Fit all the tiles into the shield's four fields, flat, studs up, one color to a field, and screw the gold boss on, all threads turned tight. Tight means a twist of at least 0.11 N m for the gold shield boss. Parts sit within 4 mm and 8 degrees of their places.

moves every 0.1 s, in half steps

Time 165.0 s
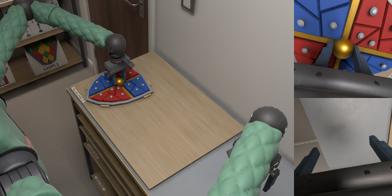C544 R568703382500600500441500581110e492647280 L460758545500600500414500449042e348691601

L498498501500608500500e509506500
L497498499500610500500
L497498499500612500500e511504499
L497498499500610500500
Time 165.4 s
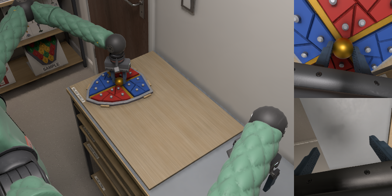C544 R568703382500600500441500581110e492647280 L460758545500600500404500528042e347692601

L497498499500610500500e511506499
L497498499500610500500
L497498499500610500500e511506499
L497498499500610500500
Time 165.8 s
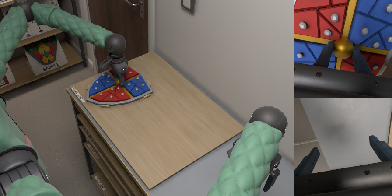C544 R568703382500600500441500581110e492646280 L460758545500600500455500589042e347693601

L497498499500610500500e513504498
L497498499500594500500
L497498499500574500500
L498498501500544500500
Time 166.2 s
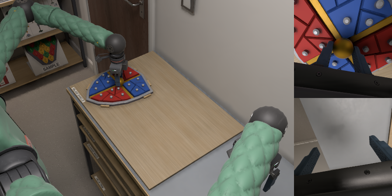C544 R568703382500600500441500581110e492646280 L460758545500600500522500598042e347694601

hold
hold
L497498499500500500510
L497498499500500500509
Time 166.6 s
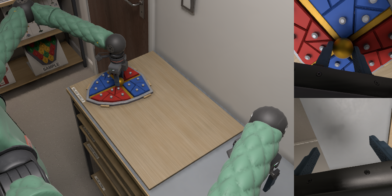C544 R568703382500600500441500581110e492646280 L460758545500600500529500596042e347694601

hold
hold
L498498501500498500500
L498498501500480500500e506494499
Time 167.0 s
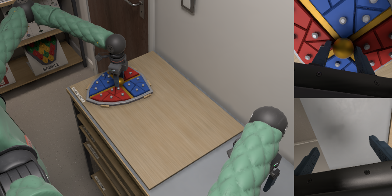C544 R568703382500600500441500581110e492646280 L460758545500600500529500596051e347694601

L496498502500454500500
L496496502500426500500
L498496501500404500500
L497500499500392500500e509496500
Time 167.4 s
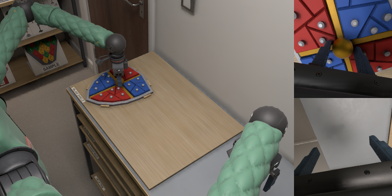C544 R568703382500600500441500581110e492647280 L460758545500600500478500598051e347694601

L497498499500390500500
L498496501500390500500
L497500499500390500500e511504499
L498498501500390500500
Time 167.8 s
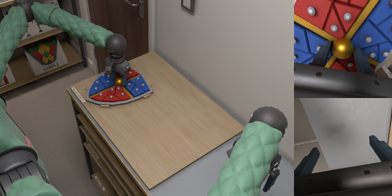C544 R568703382500600500441500581110e492646280 L460759545500600500414500550051e348693601

L498496501502390499500e504496500
L497498499500388500500
L497496499500390500500
L498496501500390500500e509496500
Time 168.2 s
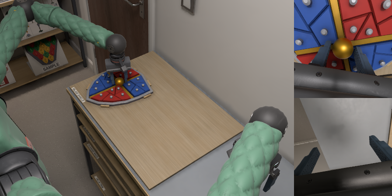C544 R568703382500600500441500581110e492647280 L460758545499600500404499471051e348692601

L496498502502390499500
L498498501502392499500
L497500499499390498500e508500498
L497498499499390498500
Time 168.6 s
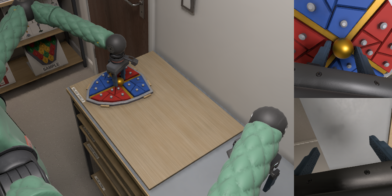C544 R568703382500600500441500581110e492646280 L461759545500600500456500410051e348691601

L496496502500390500500
L498496501500392500500e511500499
L498498501500390500500
L497498499500390500500e506494499
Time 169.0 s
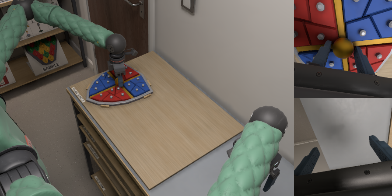C544 R568703382500600500441500581110e492646280 L460758545500600500536500407051e348691601

L497498499500390500500
L497496499500392500500
L498496501500392500500e511498499
L496498502500406500500
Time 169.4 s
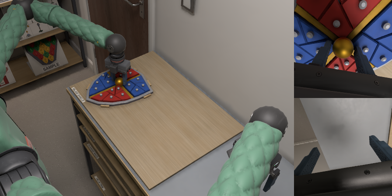C544 R568703382500600500441500581110e492647280 L460758545500600500593500463051e348690601

L497498499500428500460
L497500499500456500460
L498498501500484500460
L498498501500498500490
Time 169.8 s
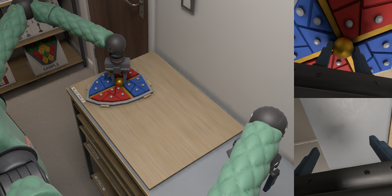C544 R568703382500600500441500581110e492646280 L460758545500600500600500497043e348690601

L498498501500502500490
L498498501500520500490
L498498501500546500500e511500499
L498498501500574500500
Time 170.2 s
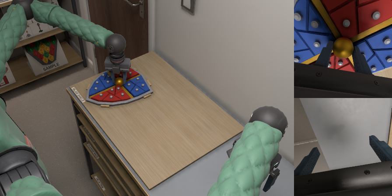C544 R568703382500600500441500581110e492646280 L460758545500600500598500481043e348690601

L498498501500598500500
L498498501500606500500e511506499
L498498501500610500500
L498498501500610500500e511502499
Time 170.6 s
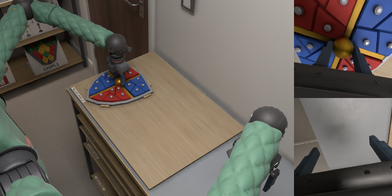C544 R568703382500600500441500581110e492646280 L460758545500600500558500418043e348691601

L497498499500610500500
L497498499500608500500
L497498499500610500500e509506500
L497498499500610500500
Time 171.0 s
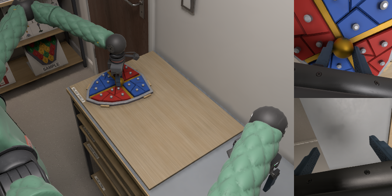C544 R568703382500600500441500581110e492646280 L460758545500600500480500402043e348691601

L497498499500610500500e504502500
L497498499500612500500
L497498499500610500500
L497498499499610498500e509508500
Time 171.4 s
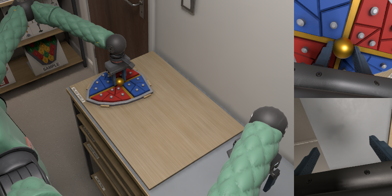C544 R568703382500600500441500581110e492647280 L460759545500600500414500449043e348692601

L498498501499608498500
L498498501500610500500e509504500
L497498499500610500500
L497498499500608500500e504502500
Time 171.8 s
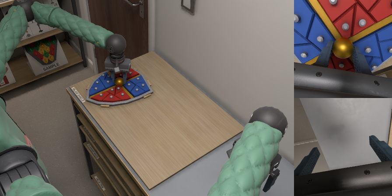C544 R568703382500600500441500581110e492646280 L461759545500600500404500527043e348693601

L496498500500612500500
L496498500500610500500
L497498499500610500500e509504500
L497498499500608500500
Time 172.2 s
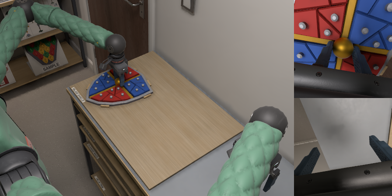C544 R568703382500600500441500581110e492647280 L460759545500600500455500590043e347693601

L497498499500608500500
L498498501500596500500e511506499
L496498502500572500500
L496498502500542500500
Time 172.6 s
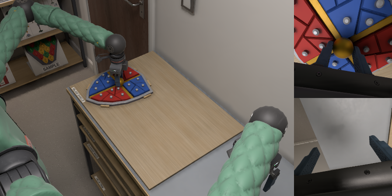C544 R568703382500600500441500581110e492646280 L460759545500600500523500597043e347694601

hold
hold
L497498499500500500510
L497498499500500500508
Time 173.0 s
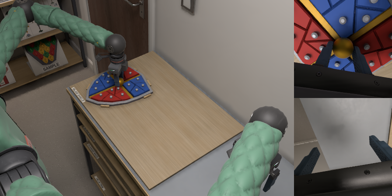C544 R568703382500600500441500581110e492646280 L460759545500600500529500596043e347694601

hold
L498498501
L498498501500498500500
L498498501500480500500
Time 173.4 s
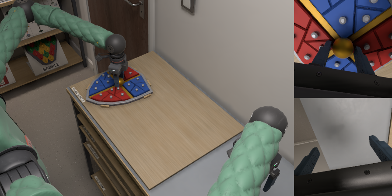C544 R568703382500600500441500581110e492646280 L460759545500600500529500596051e347694601

L497498499500454500500
L497498499500426500500e506494499
L498498501500404500500
L498496501500392500500
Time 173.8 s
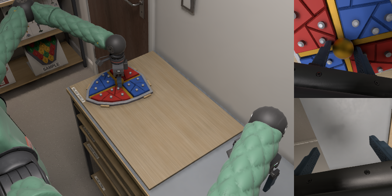C544 R568704382500600500441500581110e492647280 L460759545500600500479500598051e348693601

L498496501500390500500e507500501
L496498500500388500500
L497498499500390500500e511500499
L497500499500388500500
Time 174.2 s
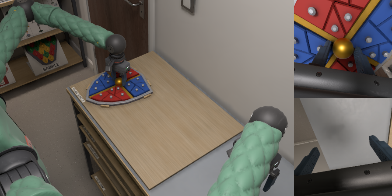C544 R568703382500600500441500581110e492646280 L460759545500600500414500550051e348693601

L498496501500390500500e504496500
L496498502499390498500
L498496501502392499500
L498496501500390500500e511500499
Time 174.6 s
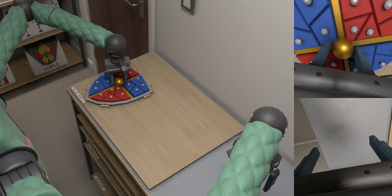C544 R568703382500600500441500581110e492647280 L460759545500600500405500470051e348692601

L497498499500392500500
L496498500500390500500e504494500
L497498499500390500500
L498496501502392499500
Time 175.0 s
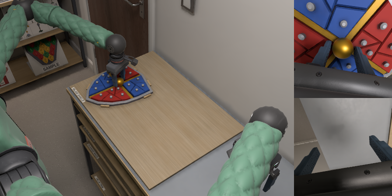C544 R568703382500600500441500581110e492647280 L460759545500600500456500410051e348691601

L498498501502388499500e511502499
L498498501500390500500
L498496501499392498500e508496498
L497498499500390500500
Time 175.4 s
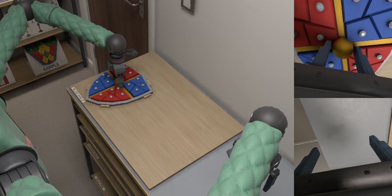C544 R568703382500600500441500581110e492647280 L460759545500600500536500407051e348691601

L497496499500390500500
L497498499500388500500e511500499
L496498502500392500500
L496498502500406500500e506494499
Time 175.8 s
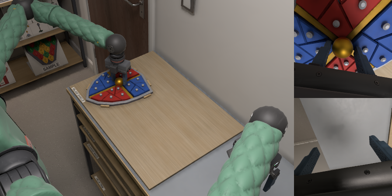C544 R568703382500600500441500581110e492646280 L460758545500600500593500463051e348690601

L498500501500428500460
L497498499500456500460
L497496499500484500460
L498496501500498500490
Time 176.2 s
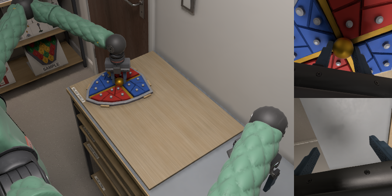C544 R568703382500600500441500581110e492647280 L460759545500600500600500497042e348689600

L498496501500502500490
L498496501500520500490
L497496499500546500500
L497498499500574500500
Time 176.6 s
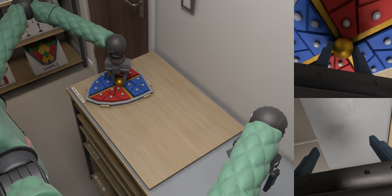C544 R568703382500600500441500581110e492647280 L460759545500600500598500481042e348690600

L497498499500596500500e509502500
L498498501500608500500
L498498501500610500500
L498498501500608500500e507508501
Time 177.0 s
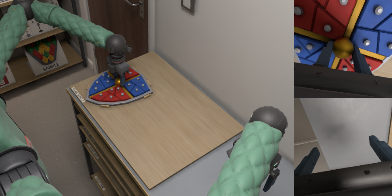C544 R568703382500600500441500581110e492647280 L460759545500600500558500418042e348691601

L498498501500610500500
L498498501500608500500e509502500
L498498501500608500500
L497498499500608500500
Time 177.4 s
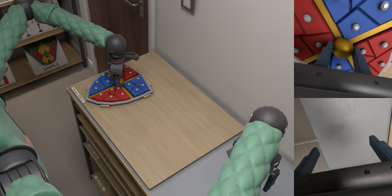C544 R568703382500600500441500581110e492646280 L460759545500600500480500402042e348691601

L497498499500610500500e504504500
L497498499500608500500
L497498499500608500500
L497498499498610501500e507506501
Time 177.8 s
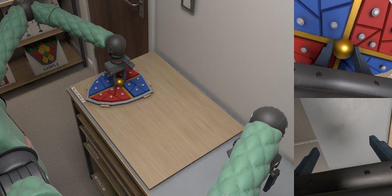C544 R568703382500600500441500581110e492647280 L460759545500600500415500447042e348692601

L498498501500610500500
L497498499500610500500e511504499
L497498499500610500500
L497498499500610500500e511506499
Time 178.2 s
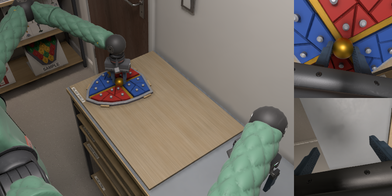C544 R568703382500600500441500581110e492646280 L460759545500600500404500527042e347693601

L498498501500610500500
L498498501500608500500e511506499
L498498501500610500500
L498498501500610500500e511504499
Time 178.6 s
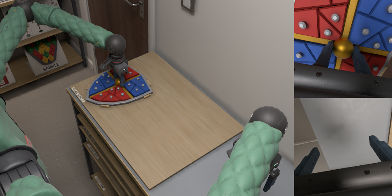C544 R568703382500600500441500581110e492646280 L460759545500600500454500589042e347694601

L498498501500608500500
L497498499500594500500
L497498499500572500500e508500498
L497498499500548500490
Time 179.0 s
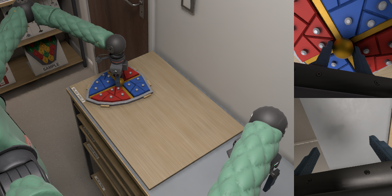C544 R568703382500600500441500581110e492646280 L460759545500600500518500598044e347694601

L497496499500522500490
L498496501500506500490
hold
hold
hold
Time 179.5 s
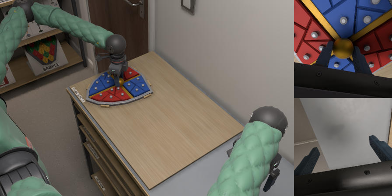C544 R568703382500600500441500581110e492647280 L460759545500600500527500596042e347693601

hold
L497496499500502500510
hold
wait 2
L498490501
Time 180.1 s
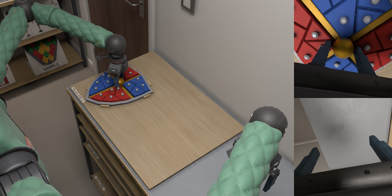C544 R568703382500600500441500581110e492647280 L460759545500600500527500596052e348693601

L498472501
L495448498500500500535
L486422494
L475410486e487462497
